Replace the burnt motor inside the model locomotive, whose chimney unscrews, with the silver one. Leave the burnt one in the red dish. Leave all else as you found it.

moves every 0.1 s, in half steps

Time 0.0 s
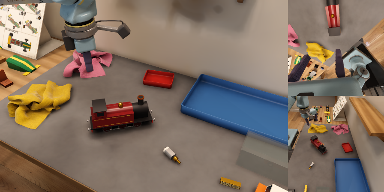C537 R470583388504600508534506406072e388548389

hold
B500496500
B500485500
B500471500
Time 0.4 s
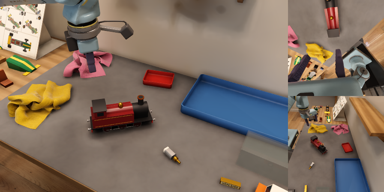C537 R473583386504600508534506406072e390548388

B500458500
B500448500
B501443500
B501444500
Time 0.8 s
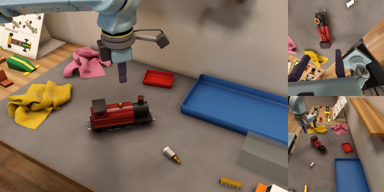C537 R490583377504600508534506406072e409548378

B500449499
B500458499
B500469500
B500482500
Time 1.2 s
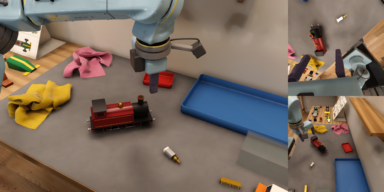C537 R508583368504600508534506406072e426548369

hold
hold
hold
hold
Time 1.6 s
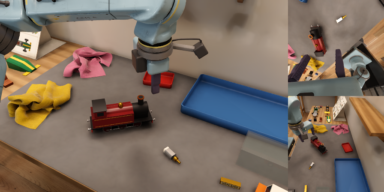C537 R509583367504600508534506406072e427548368

hold
R497506523498484499492
R495512550496464500477
R493518577491448501500
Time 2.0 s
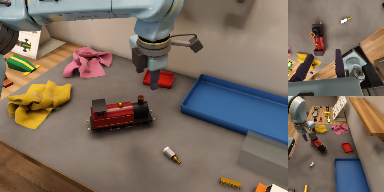C537 R508584374503600506550504414055e427548368

R493524588491438501475
R492542591493436502500
R494558581495444502491
R495572561496458500500
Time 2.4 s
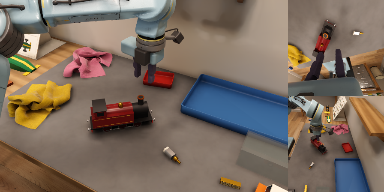C537 R506595393500600501583500444032e428551372

R498578538498474499500
R498566516500488500500
R500546506
R500522500
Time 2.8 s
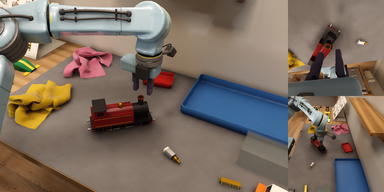C537 R506607396500600500587500451032e427557377

R501506498500500500500
hold
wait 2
R500500500
Re506478481
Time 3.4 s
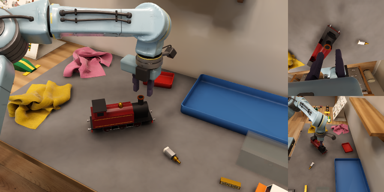C537 R506608396500600500587500451032e427557377

Re510462465
Re513460462
Re515464463
Re515466463
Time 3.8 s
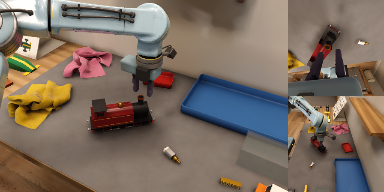C537 R506608396500600500587500451032e429549369

R500500500e517468464
Re518470464
Re521474463
Re521476463
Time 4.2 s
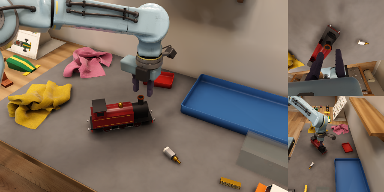C537 R506608396500600500587500451032e433543361

Re522478466
Re521480468
Re521484468
Re523486470
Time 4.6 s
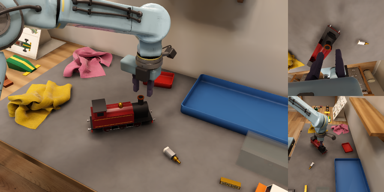C537 R506608396500600500587500451032e438539354

Re522486472
Re523488470
Re524490473
Re523492475
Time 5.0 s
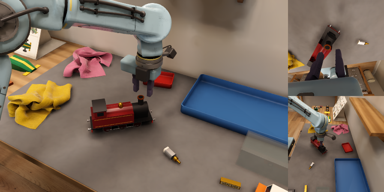C537 R506608396500600500587500451032e443536348

Re523492475
Re522494477
Re522494477
hold
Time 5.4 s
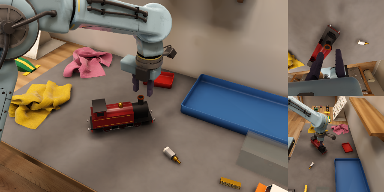C537 R506608396500600500587500451032e448535343

hold
hold
R493518508500496500500
R489536513500496500497
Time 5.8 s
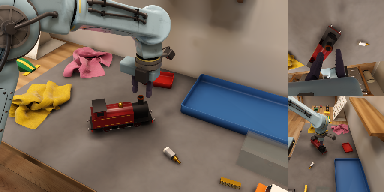C537 R505610397500600500588500452032e448535343

R489542511
R494536504500498500495
R495524502
R494510504
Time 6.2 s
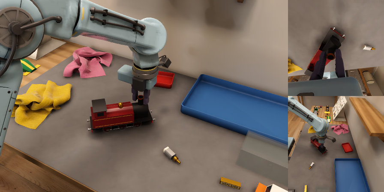C537 R504617398500600500588500453025e449536345

R495502502
hold
hold
R500500500500500500475
hold
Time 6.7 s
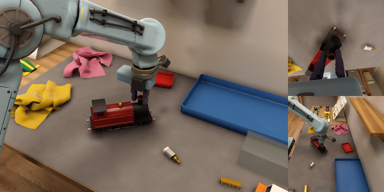C537 R503617399500600500588500453024e448536345

hold
hold
R500500500
hold
hold
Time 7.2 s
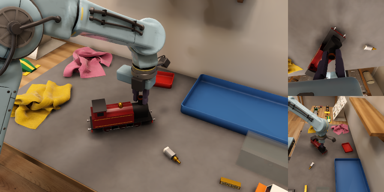C537 R503617399500600500588500453018e448536345

R501500503500472500500
R502500505500440500500
R502500507500416500500
R501500509500400500500e523502485
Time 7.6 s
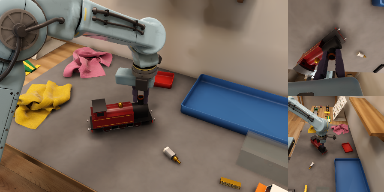C537 R503617399500600500598500481018e450536344

R499500508500394500500e526502484
R497500507500392500500
R494500509500390500500
R493500508500388500500
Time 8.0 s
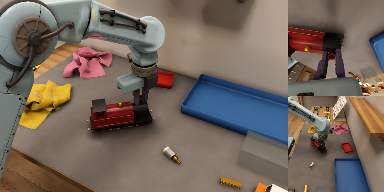C537 R503617401500600500575500566018e455537341

R491500505500390500500
R492500503500390500500
R491500501500394500500
R492500499500392500500
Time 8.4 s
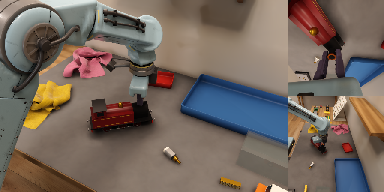C537 R501617402500600500502500600018e458537339

R490500498498392499500e520500482
R491500496498394499500
R493500495499394502500
R494500493499394502500
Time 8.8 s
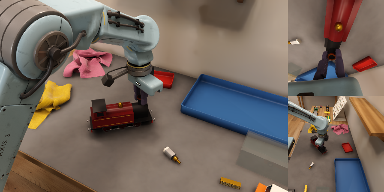C537 R499617401500600500429500570018e462537335

R497500492500392500500
R497500492500390500500
R499500491500392500500
R501500492500392500500
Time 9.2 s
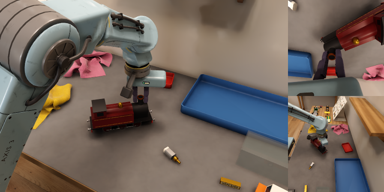C537 R499617400500600500400500495018e465537331

R503500493500394500500e526508478
R505500493499396502500
R505502493499398502500
R507502494499396502500
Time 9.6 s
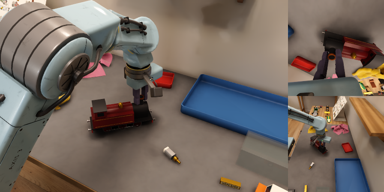C537 R499617398500600500427500432018e470538327

R506502496499398502500
R507502498499412502500
R505502498499426502510
R504502500500452500509
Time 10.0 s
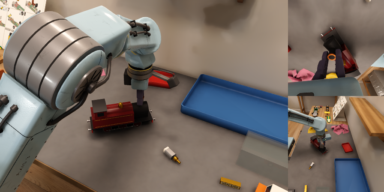C537 R501617397500600500495500400020e475540324

hold
hold
hold
R497500497500516500500
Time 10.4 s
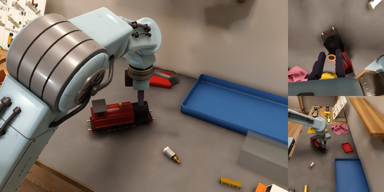C537 R501617397500600500503500400028e475541324

R494500493500536500500
R491500494500564500500
R491500501500590500500e482490508
R489498506500602500500e480492512
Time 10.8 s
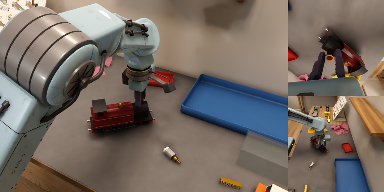C537 R499617397500600500457500410028e472539325

R491500507500602500500
R492500510501604498500
R494498510501606498500
R497498512500606500500
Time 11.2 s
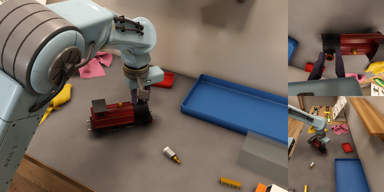C537 R498617399500600500406500466028e466537329

R499500513500606500500
R501500513500604500500
R504500512501606498500
R506500511500610500500
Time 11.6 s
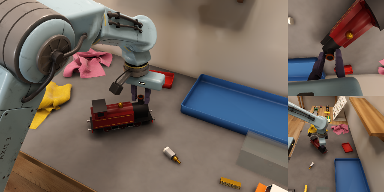C537 R498617401500600500410500544028e462537333

R507500509500610500500e493502519
R510500506500608500500e493504517
R513500505500610500500e489504517
R511500504500612500500e488504519
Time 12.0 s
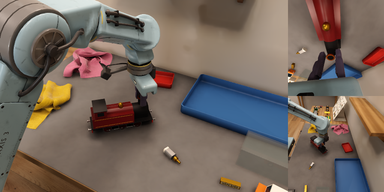C537 R500617403500600500473500596028e460537337

R513500501500610500500
R514500497500608500500
R513500494500610500500
R509500493500608500500
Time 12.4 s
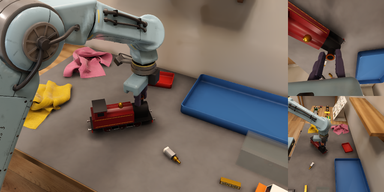C537 R503617403500600500554500584028e457537341

R508500490500608500500
R506500490500610500500
R505500487500612500500
R501500487500608500500
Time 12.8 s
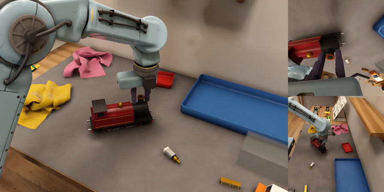C537 R504617400500600500598500517028e453537344

R501500487500602500500e485496505
R497500490500584500500e488496502
R498500493500560500500
R497500497498528499500
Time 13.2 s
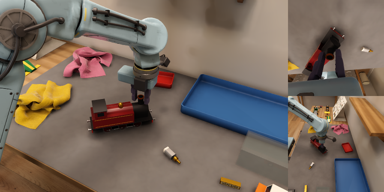C537 R504617398500600500589500455028e450536345

hold
R500500500
hold
R499500502500500500497
R494500504
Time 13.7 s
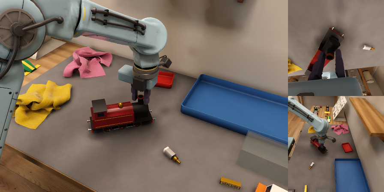C537 R504617398500600500588500453026e449536345

R491500505500500500474
hold
hold
hold
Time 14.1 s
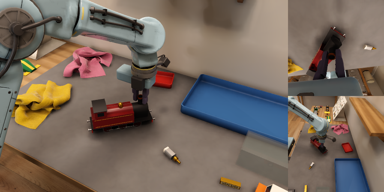C537 R503617399500600500588500453019e449536345

R500500500500488500500
R501500503500462500500
R500500504500436500500
R500500506502412501500
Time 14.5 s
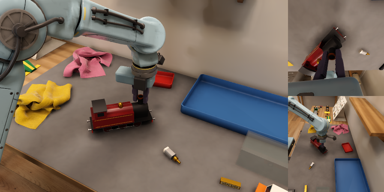C537 R503617399500600500598500478018e450536344

R499500508502398501500
R499500508500394500500
R497500507500392500500
R495500507500394500500
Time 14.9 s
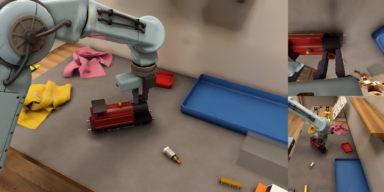C537 R503617401500600501584500555018e454537342

R493502506498394499500e521502485
R491500505498392499500
R490502503499392502500
R491502501499392502500
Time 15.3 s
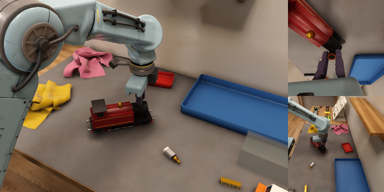C537 R501617402500600500518500598018e458537339

R490502498499392502500
R491502496500392500500
R491502494498392499500
R493502495498392499500
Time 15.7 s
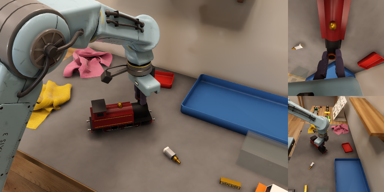C537 R500617402500600500449500586018e461537335

R494502493499394502500
R497502492499394502500e521502478
R499502491500392500500
R499502491500392500500
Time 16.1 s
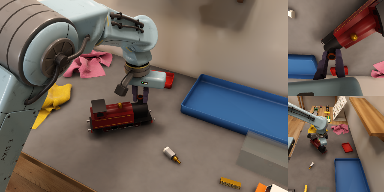C537 R498617400500600500401500511018e465537331

R501502492500394500500
R504502491499394502500
R506502491499396502500e527508481
R507502494499396502500e530510479
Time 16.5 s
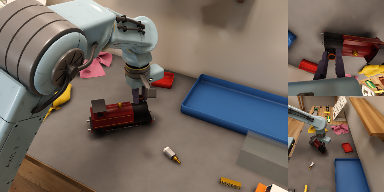C537 R499617399500600500417500444018e469538327

R509502495499398502500e528512483
R510502497499400502500e526512484
R510502497499414502500e524512488
R507502498500430500510
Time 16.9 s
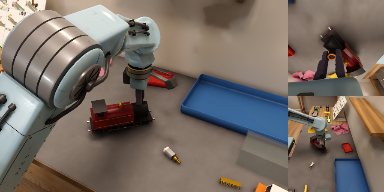C537 R500617398500600500485500401018e474540324

R504502500500460500509
R502502501500486500500
hold
R500500500500504500500
